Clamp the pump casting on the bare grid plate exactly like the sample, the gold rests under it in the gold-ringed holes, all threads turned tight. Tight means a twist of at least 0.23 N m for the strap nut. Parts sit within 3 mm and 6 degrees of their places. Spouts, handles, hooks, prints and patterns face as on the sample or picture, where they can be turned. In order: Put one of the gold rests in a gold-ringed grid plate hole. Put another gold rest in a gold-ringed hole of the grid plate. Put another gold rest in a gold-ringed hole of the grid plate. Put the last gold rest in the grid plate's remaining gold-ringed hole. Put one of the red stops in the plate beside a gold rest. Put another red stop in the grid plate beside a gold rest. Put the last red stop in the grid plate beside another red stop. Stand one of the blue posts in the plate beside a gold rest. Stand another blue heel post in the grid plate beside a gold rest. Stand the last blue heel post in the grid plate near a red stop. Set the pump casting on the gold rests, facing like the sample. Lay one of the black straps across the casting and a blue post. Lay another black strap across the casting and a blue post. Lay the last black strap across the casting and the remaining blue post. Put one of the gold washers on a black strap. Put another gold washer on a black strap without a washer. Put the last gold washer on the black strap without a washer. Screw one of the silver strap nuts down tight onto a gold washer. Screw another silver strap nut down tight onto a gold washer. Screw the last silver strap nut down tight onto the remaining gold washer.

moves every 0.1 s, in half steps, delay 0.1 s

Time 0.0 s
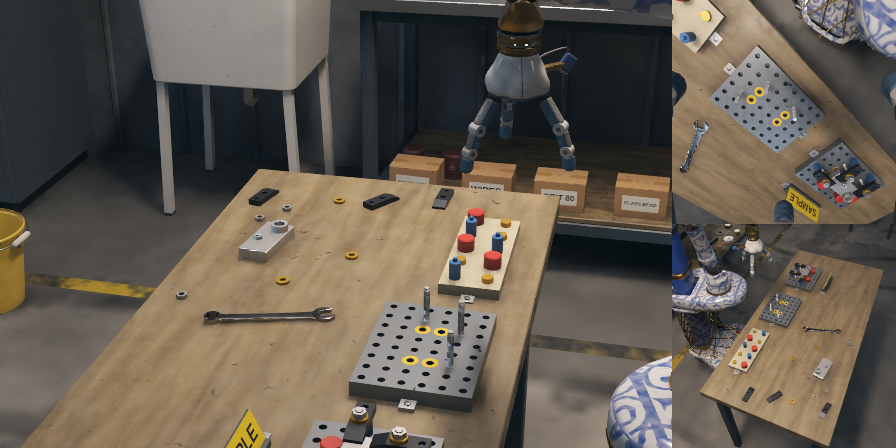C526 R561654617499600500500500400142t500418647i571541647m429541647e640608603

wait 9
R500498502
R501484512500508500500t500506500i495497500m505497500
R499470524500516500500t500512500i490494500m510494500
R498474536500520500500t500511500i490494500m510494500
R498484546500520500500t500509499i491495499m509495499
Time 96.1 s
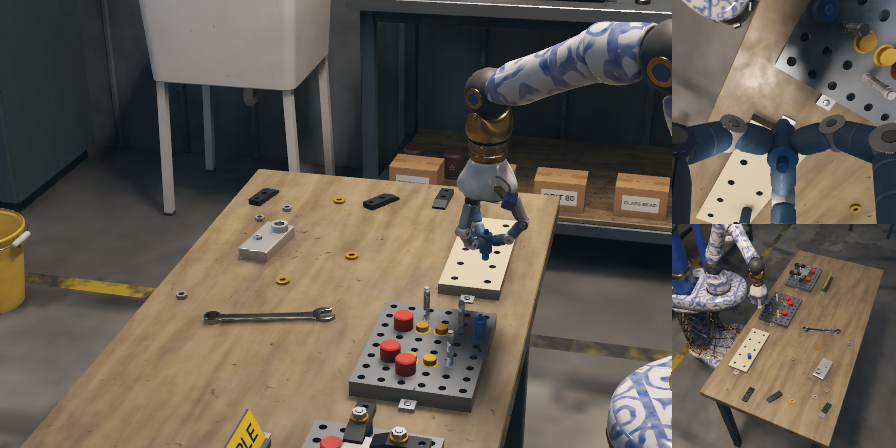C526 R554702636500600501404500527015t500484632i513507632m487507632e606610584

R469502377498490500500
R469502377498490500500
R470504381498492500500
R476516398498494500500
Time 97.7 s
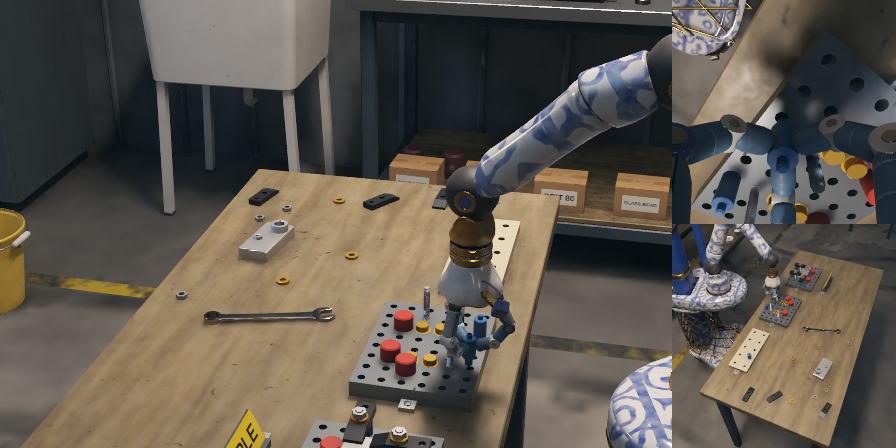C526 R545723595500600500401500517015t500484632i513507632m487507632e605610572

R500506500498500500500
R500506500
R500508500
R500510500
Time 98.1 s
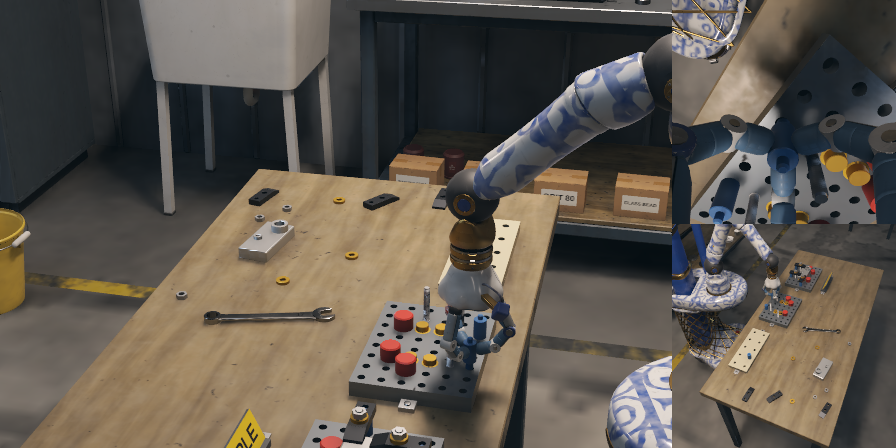C526 R545724595500600498401500516015t500484632i513507632m487507632e604611572

R500510500
R500510500
R500510500
R500508500
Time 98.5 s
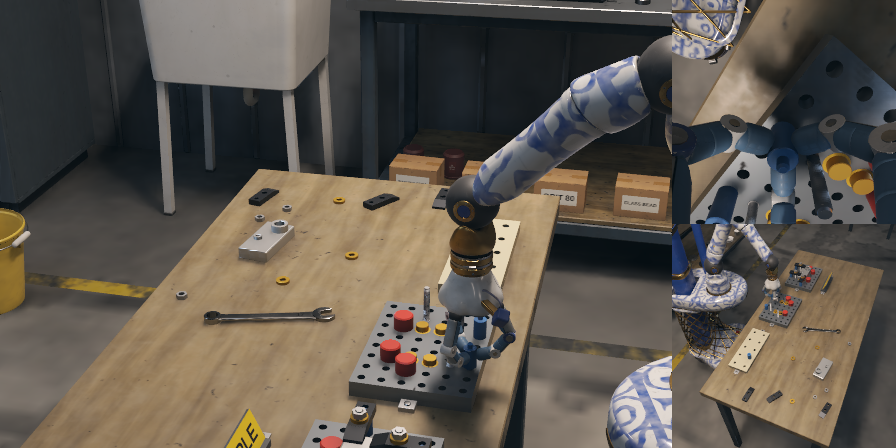C526 R545727595500600498401500517015t500484632i513507632m487507632e602611572

hold
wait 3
Rt500503498i495496497m505497497
Rt500499500i499500500m501500500
Ri501500500m499500500
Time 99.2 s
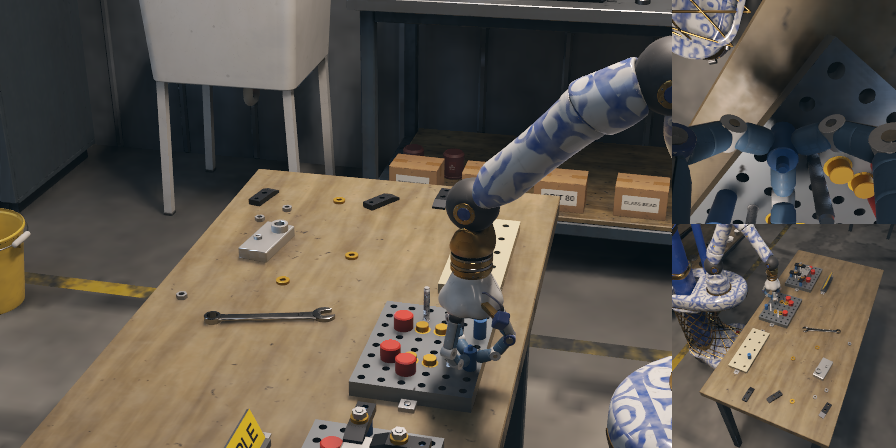C526 R545727595500600498401500517015t500484632i513507632m487507632e602612572

Rt500499500i501501500m499501500
Rt500498500i502501500m498501500
Rt500497500i502502500m498502500
Rt500496500i504502500m496502500
Rt500498500i503502500m497502500
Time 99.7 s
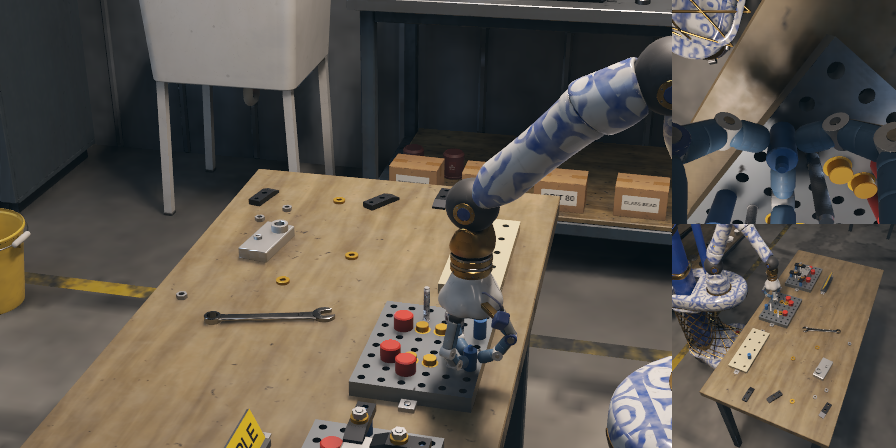C526 R545727595500600498401500517021t500480632i516509632m484508632e602612572

hold
Ri501501500m499501500
Ri501501500
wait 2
R500484500
R500466500t500499500i501501500m499501500
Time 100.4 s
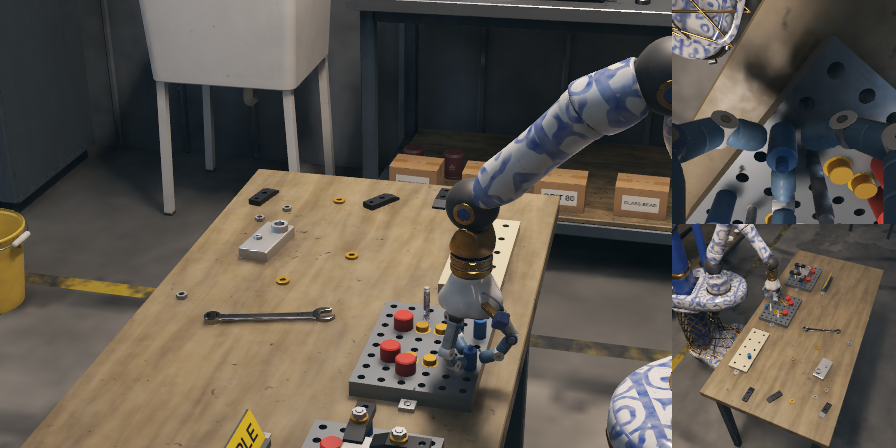C526 R545727595500600498401500517027t500478632i519511632m482510632e602612572

R502446500
R499434506
R501440522500498500500
R506454547500494500500
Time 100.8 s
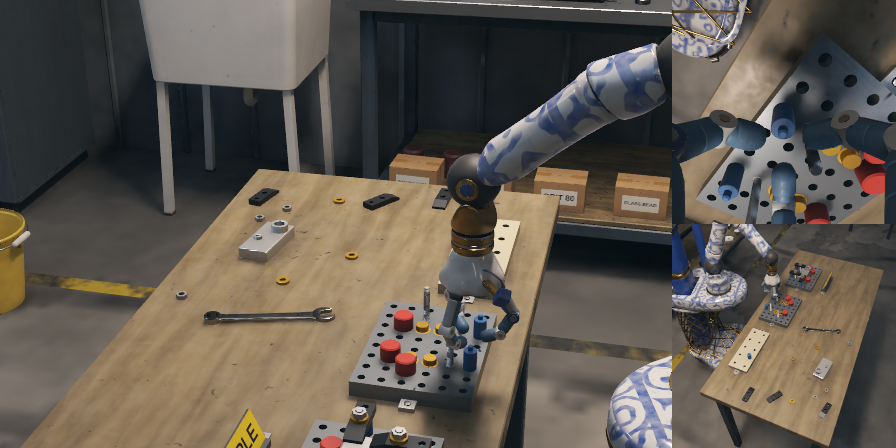C526 R545717595500600498401500516029t500478632i520511632m481511632e609609574

R510474580500490500500
R513488606500488500500
R514496617500486498500
R514498619502486500500
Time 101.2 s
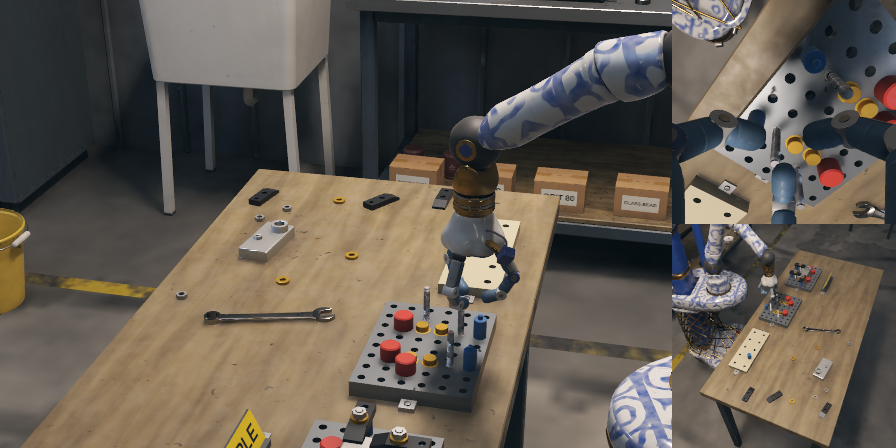C526 R547710612499600498400499510029t500478632i520511632m481511632e610608578

R513500621502484500500
R515500621502484500500e449524534
R513500621502484500500
R513500621502482500500
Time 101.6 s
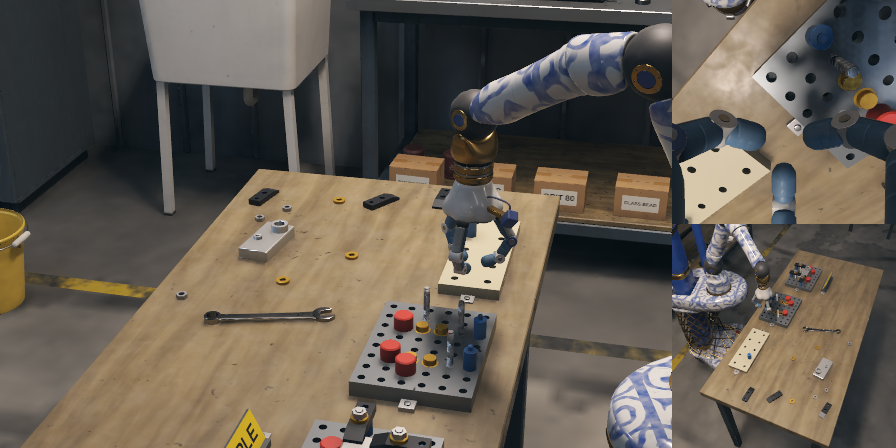C526 R550710638500600498400500498029t500478632i520511632m481511632e600612585

R515500621502482500500
R514500619502484500500
R514500619504484500500
R513500621504484502500
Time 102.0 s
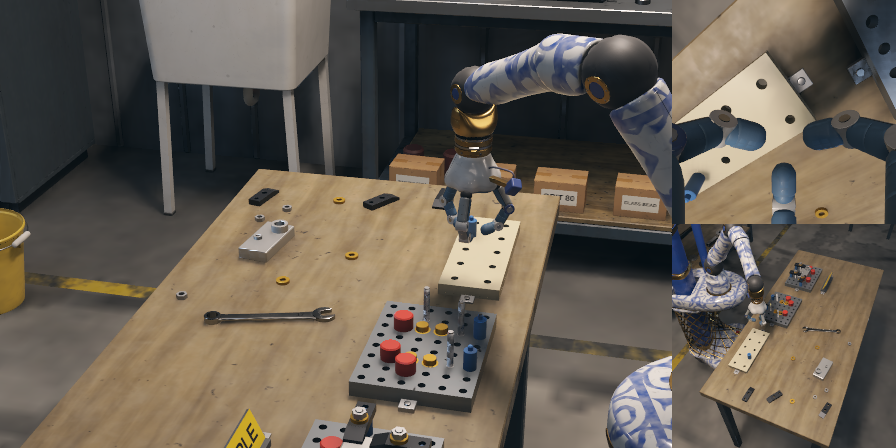C526 R553710665500600498401500485029t500478632i520511632m481511632e591620599

R513500621502484502500
R514504619502484500500
R511518608502486500500
R509532594502488502500
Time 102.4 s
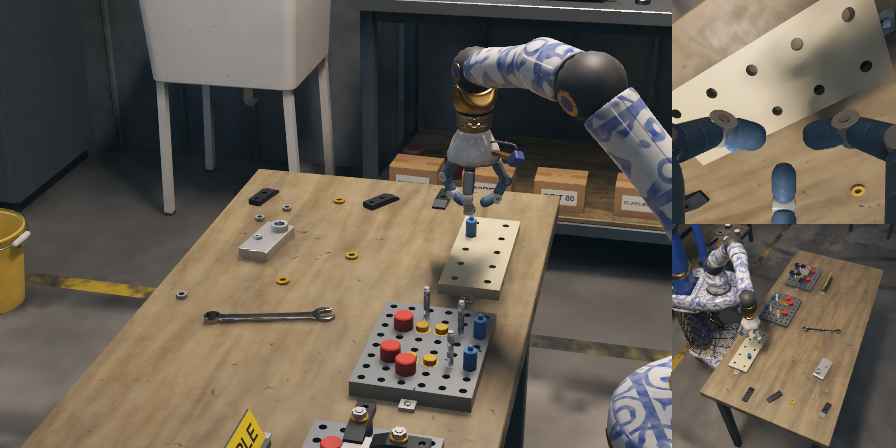C526 R556710692500600499404500472029t500478632i520511632m481511632e587632619

R504544563504492502500e494552550
R500548530504494500500
R499530508
R500510502
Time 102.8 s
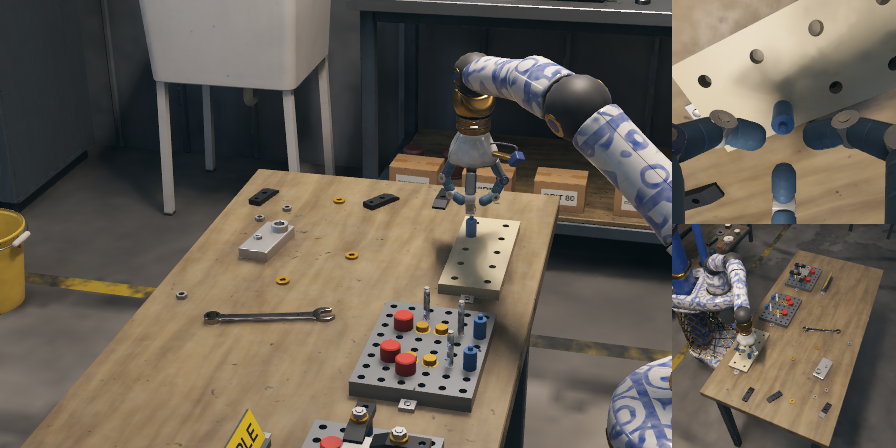C526 R558719706500600500406500466029t500478632i520511632m481511632e586644631

hold
hold
hold
R498506500
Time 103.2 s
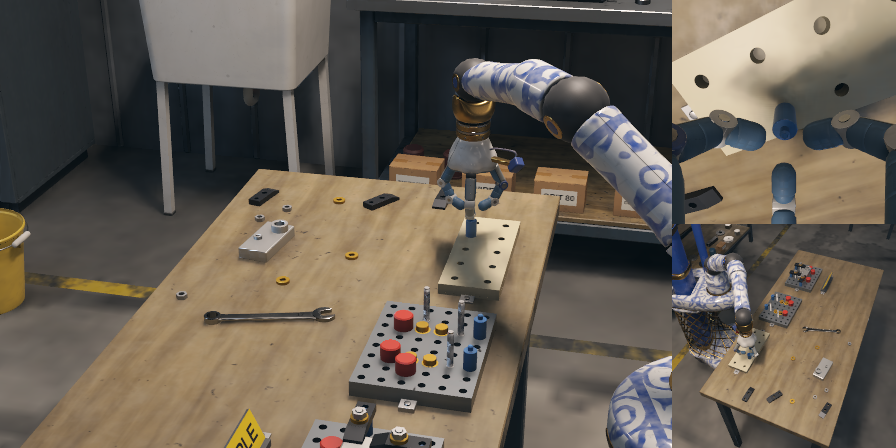C526 R558720706500600501406500465029t500478632i520511632m481511632e586644631

R498516498
R498528498
R500534500
R500528500
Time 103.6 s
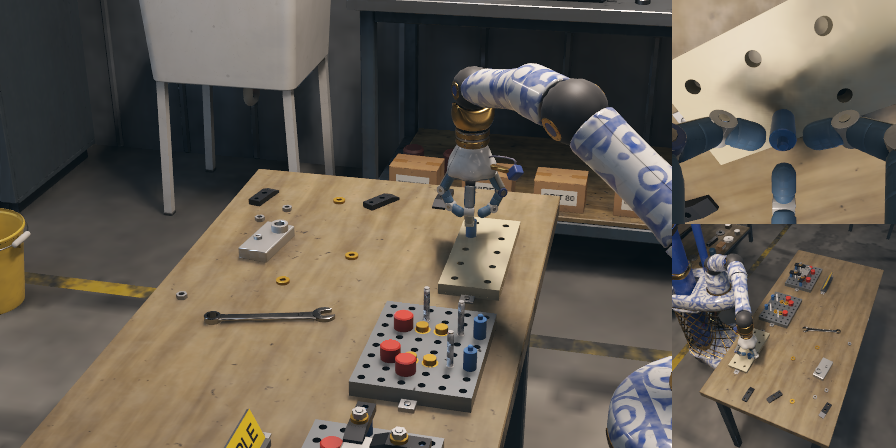C526 R557725706500600501406500466029t500478632i520511632m481511632e586645631

R500518500
R500510500
hold
hold
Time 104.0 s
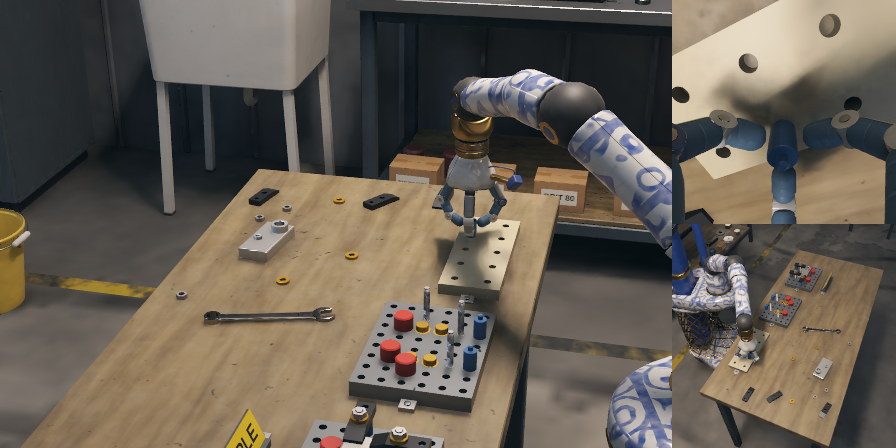C526 R557729706500600501406500466029t500478632i520511632m481511632e585646632

Rt500503500i498499500m502499500
Rt500505500i496498500m504498500
hold
Rt500504500i496498500m504498500
Rt500503500i496497500m504498500
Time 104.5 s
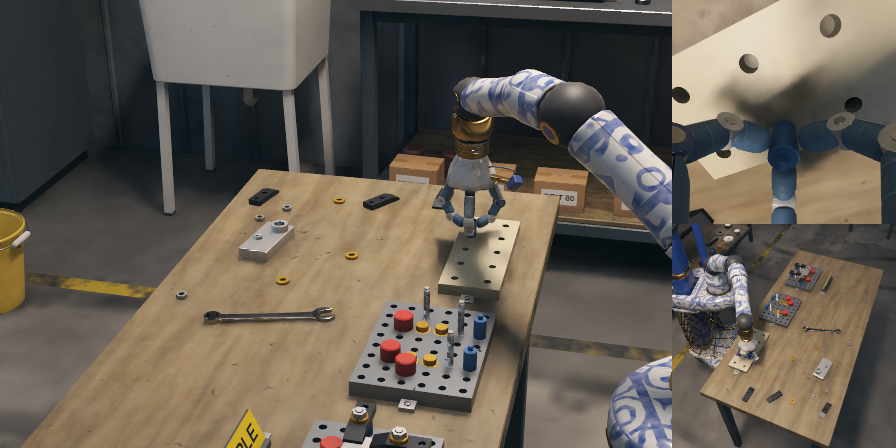C526 R557729706500600501406500466022t500482632i517510633m484509632e585646632

Rt500503500i496497500m504498500
Rt500498500i500499500m504498500
Rt500500499i499499499m500499500
Rt500503498i495497496m504498497
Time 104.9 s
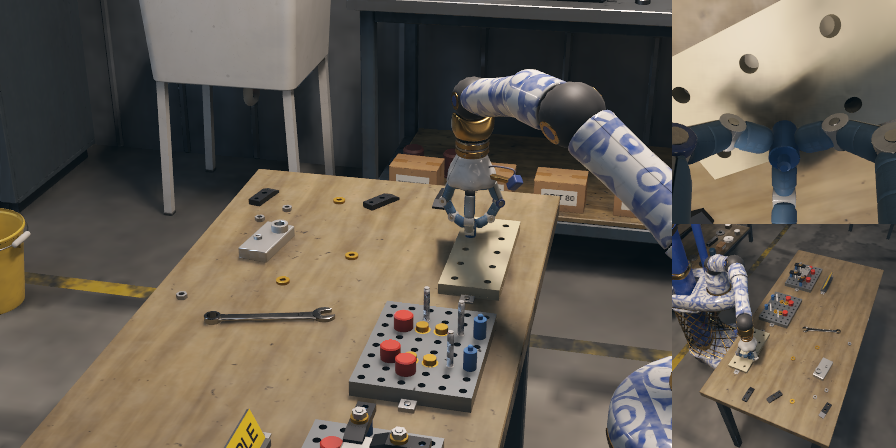C526 R557728706500600501406500466018t500482633i515508633m487508633e585646632

Rt500507496i491496494m507496495
Rt500506497
hold
Ri493496496
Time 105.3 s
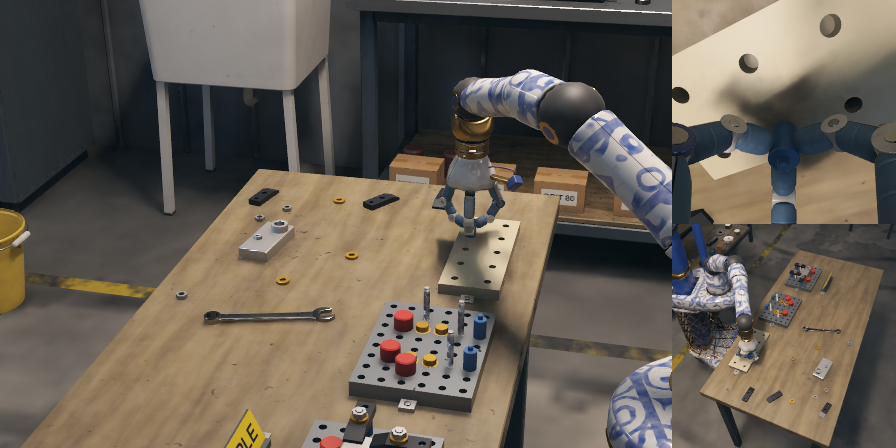C526 R557729706500600501406500466015t500484632i514508632m487507632e585646632

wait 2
R500488500
R500478500
R500468498498498500500
R499458496498496500500
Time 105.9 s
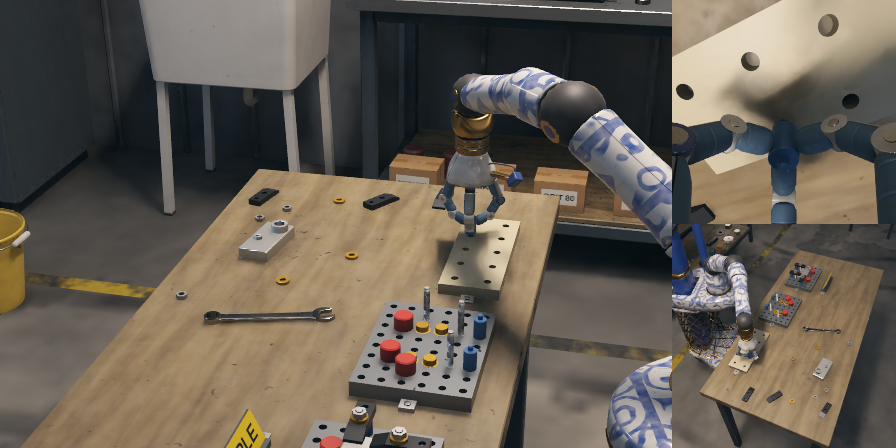C526 R557726706500600501406500466015t500484632i514508632m487507632e585646632

R494436485500492500500t500506497i492495495m508496495
R488418466500486500500i491494494m509495494
R479420439500480500500t500507496i490494493m510495493
R470434416500476500500
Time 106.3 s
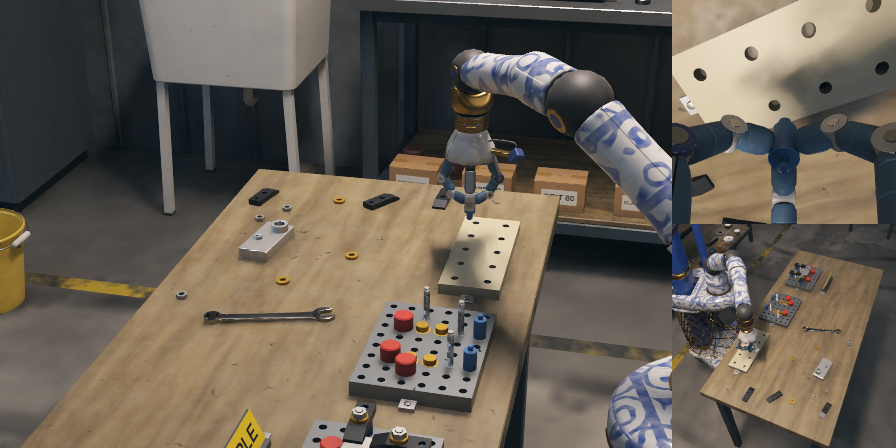C526 R556713703500600500409500459015t500484632i514508632m488507632e587640628

R464454399498474500500e502442422
R463474393498474500500e504450422
R461488390498474500500e509456427
R461496388498474500500
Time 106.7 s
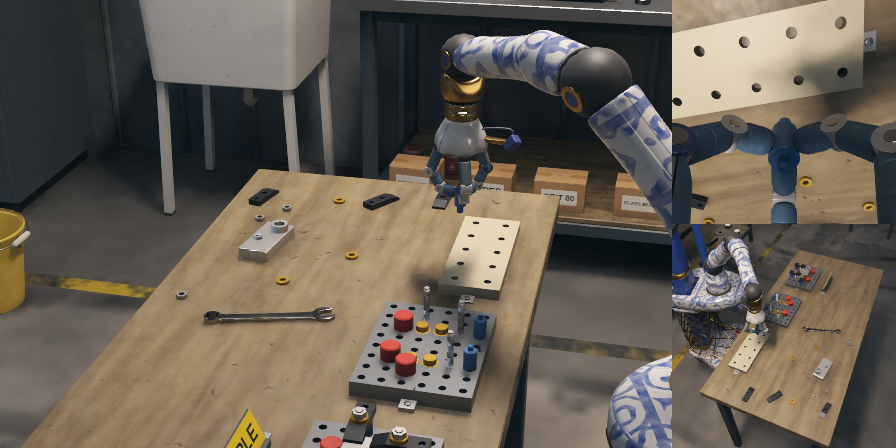C526 R549703682499600500418500443015t500484632i514508632m488507632e588626611

R459500388500474500500
R459500388500474500500
R461500390498476498500
R465506395498478498500
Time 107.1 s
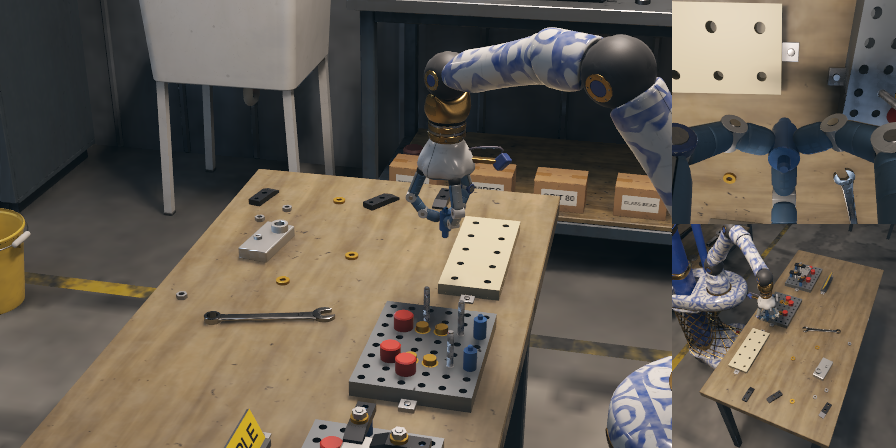C526 R540702657499600501431500428015t500484632i514508632m488507632e592618597

R470520418498482500500
R479534443498486500500
R489552472
R497566490
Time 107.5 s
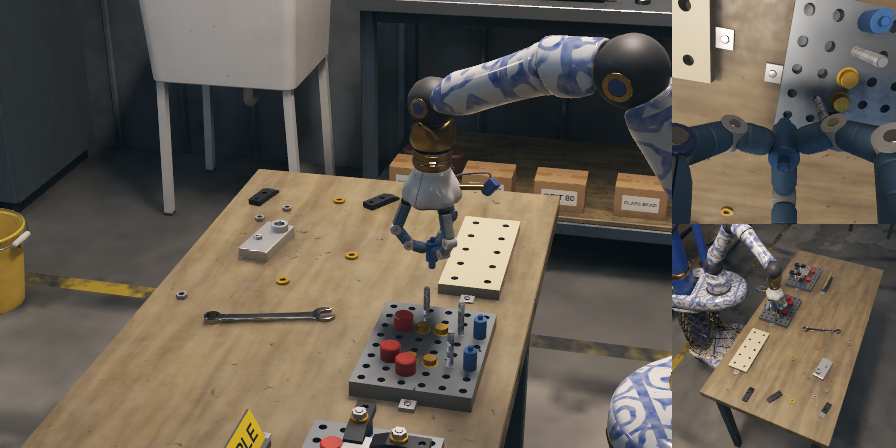C526 R534707639500600500442500419015t500484632i514508632m488507632e593616590

R500564500
R500552502e478514501
R502530500
hold
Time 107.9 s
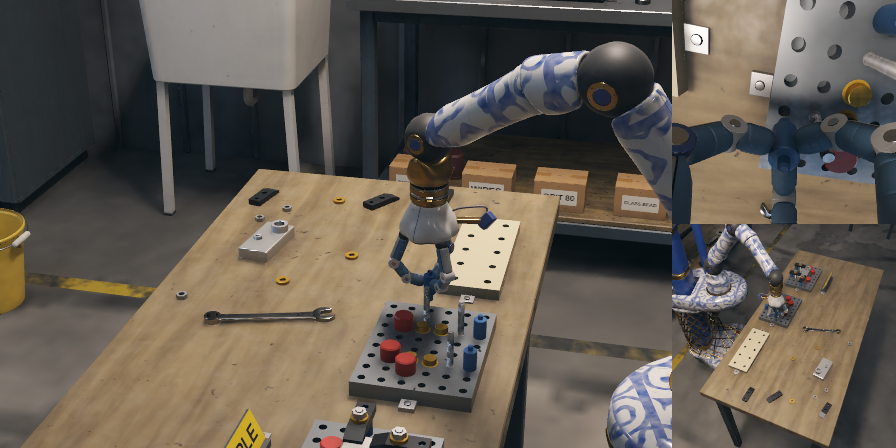C526 R533720637500600500442500418015t500484632i514508632m488507632e588620591

hold
hold
R500504500502500500500
R500510500
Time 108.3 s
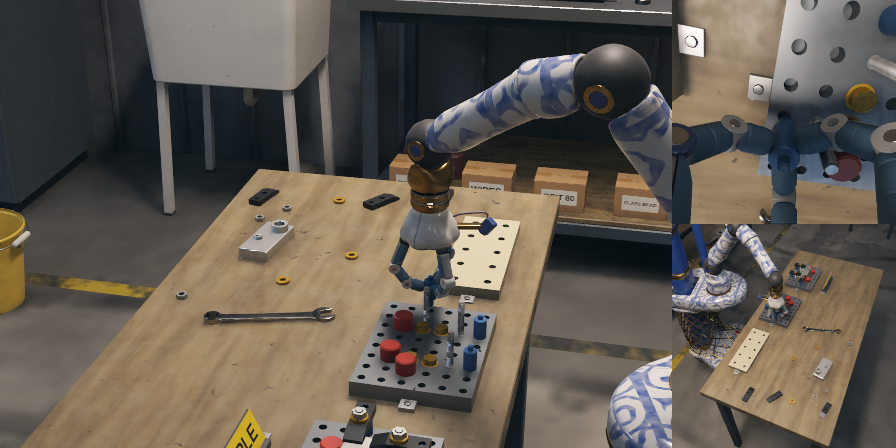C526 R533721637500600500442500418015t500484632i514508632m488507632e588620591

R500510500502500500500
R500506502
R500506500
R500508500
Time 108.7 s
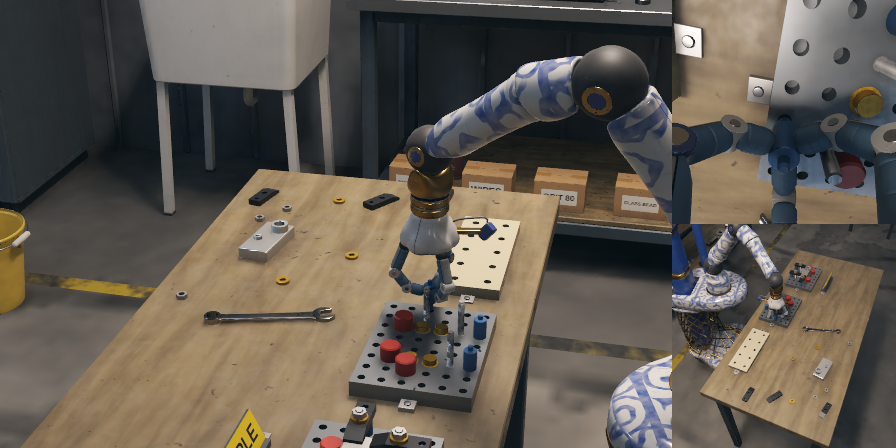C526 R533724637500600501442501418015t500484632i514508632m488507632e587620591

R500508500
R500510500
R500512500
R500510500i490494494m509494493
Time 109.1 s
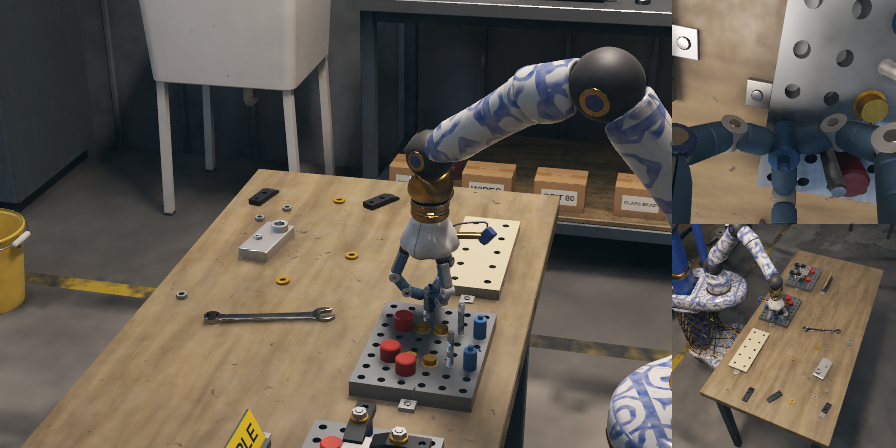C526 R533726637500600501442501418015t500484632i514508632m488507632e586621591

R500506500
hold
hold
hold
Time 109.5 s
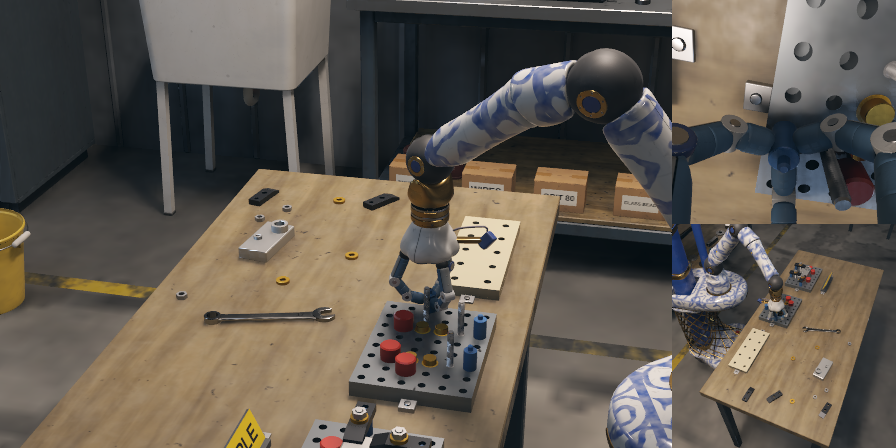C526 R533727637500600501442501418015t500484632i514508632m488507632e586621591

Rt500504498i495497497m505497497
Rt500501500i499500500m501500500
Rt500499500i501500500m499500500
R500500500t500498500i501501500m499501500
Rt500498499i502501499m498501499
Rt500497499i502501499m498501499
Rt500496500i504502500m496502500
Rt500497500i502502500m496502500
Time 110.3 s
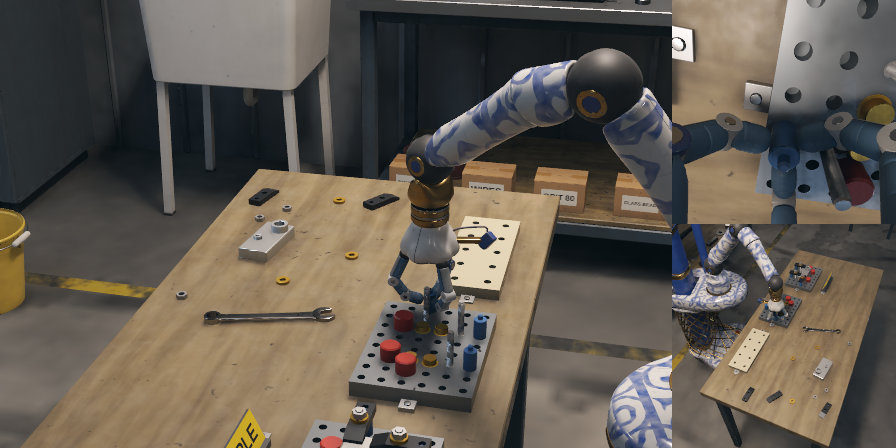C526 R533727637500600501442501418021t500481632i517509632m485509632e586621591

Rm497502501
Rt500499500
hold
hold
R500492500m499500500
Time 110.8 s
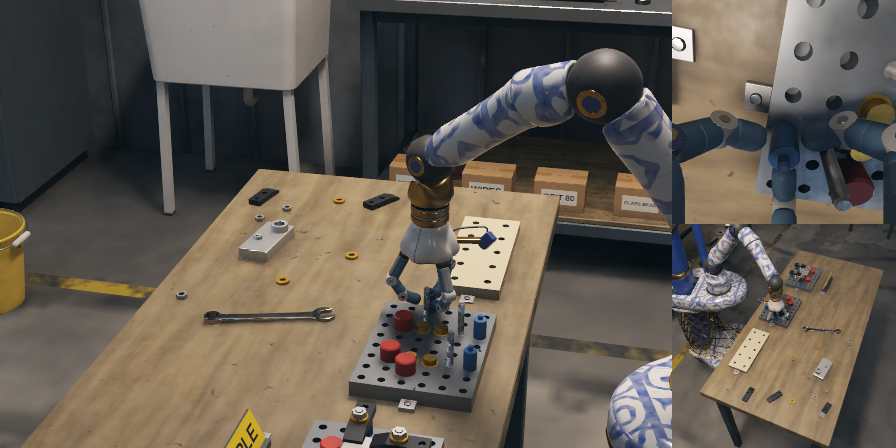C526 R533727637500600501442501418027t500478632i519511632m482511632e586621591

R500486500
R500484500
R500484500
hold
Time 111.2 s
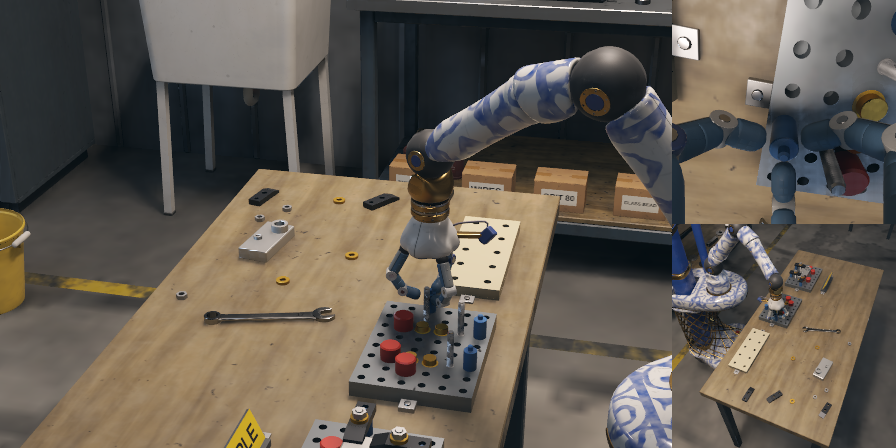C526 R533725637500600501442501418028t500478632i519511632m481511632e587621591

hold
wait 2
R500498500
R500492500e498494498
R500480500e498482498
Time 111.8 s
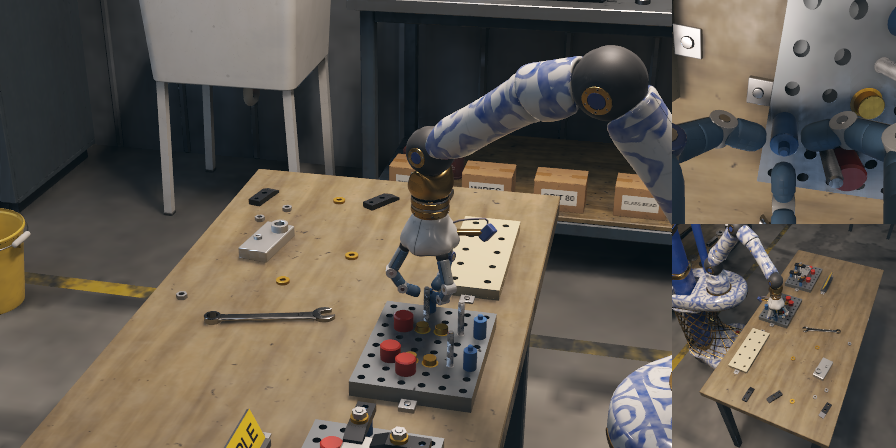C526 R533724637500600501442501418028t500478632i519511632m481511632e587620591

R500466500e498468500
R500456500e502458500
R500448500e504454500
R500448500e504456500
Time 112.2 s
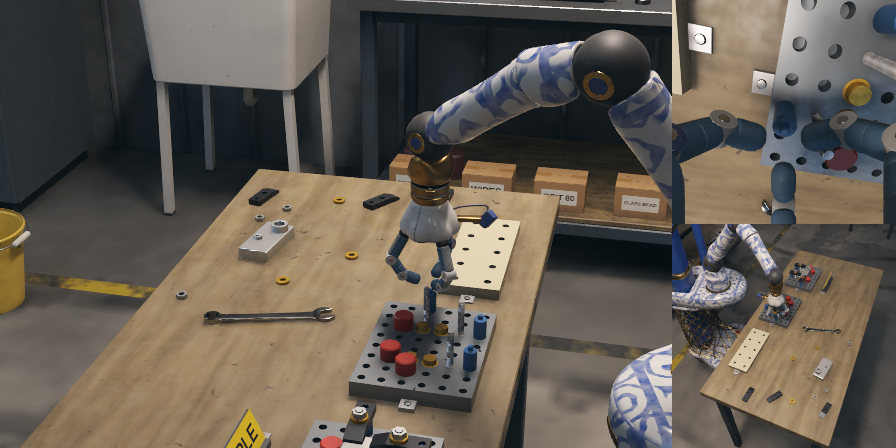C526 R533717637500600501442501418028t500478632i519511632m481511632e587614591

R500458500e500460500
R500464500e498462500
R502464500e498462500
R502460500e500460500
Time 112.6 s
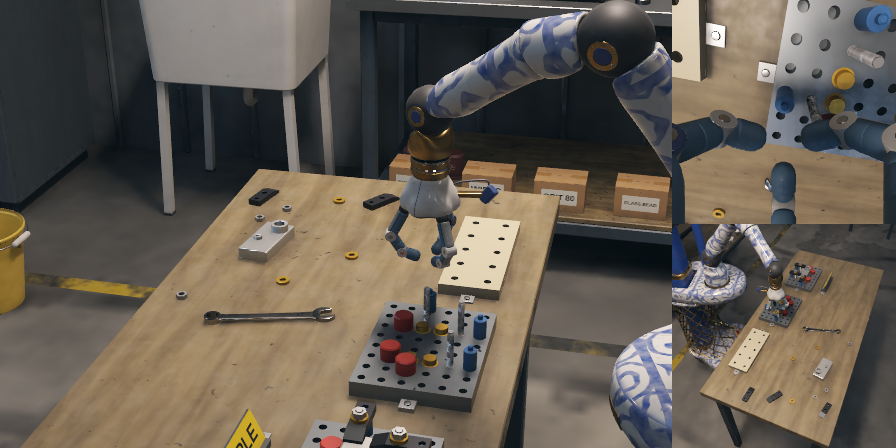C526 R533707637500600501442501418028t500478632i519511632m481511632e588605591

R500458500e500460500
R500462500e498460502
R500460500e498460502
R500458500e500460500
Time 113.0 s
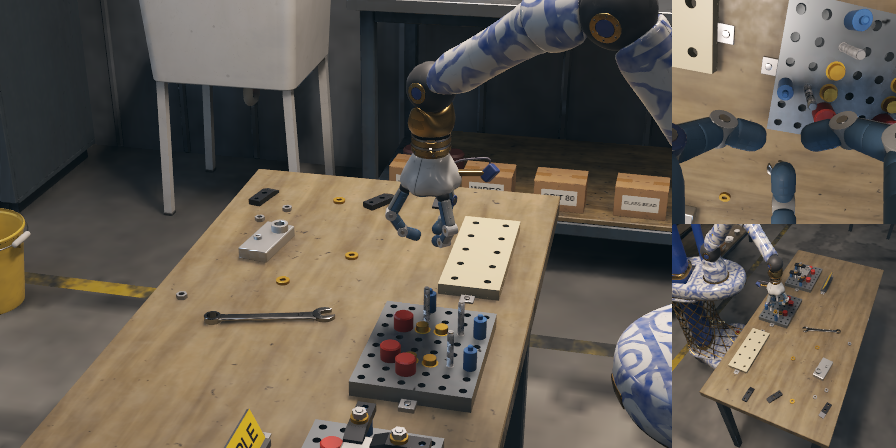C526 R533698637500600501442501418028t500478632i519511632m481511632e588596591

R500462500e498462500
R500474500e494466501
R500488500e494480501
Re498494502
